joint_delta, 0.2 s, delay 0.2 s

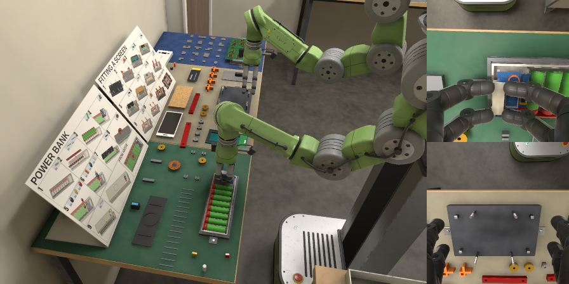R joints 21 -17 64 69 115 154 4, 447 -335 138, 0 0 -100, 0 100 0, 126, tips 18 -74 147, 18 74 147, -18 74 147, -18 -74 147. L joints -16 1 30 73 133 130 58, 491 80 33, 0 0 -100, 3 100 0, 9, tips 18 13 130, 18 -12 130, -18 -12 130, -18 12 131. Torso joints 759. Base. Camera 433 826 899, 10 -71 -69, -99 -15 1

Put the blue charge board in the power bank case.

L498504495497503494508491t500496497i500509495m500509495r500490494 B500500500
